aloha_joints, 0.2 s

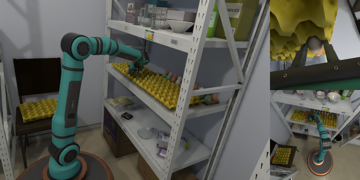R joints 55 4 103 48 64 -89, 577 -474 952, 68 19 -71, -27 96 0, 40. Base. Camera -827 -140 1410, 89 -24 -39, -22 -97 10
[0.958, 0.078, 1.789, 0.836, 1.123, -1.551, 0.36, 0.000, 0.000, 0.000]

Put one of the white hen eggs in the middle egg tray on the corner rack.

[0.957, 0.078, 1.790, 0.835, 1.123, -1.551, 0.48, 0.000, 0.000, 0.000]
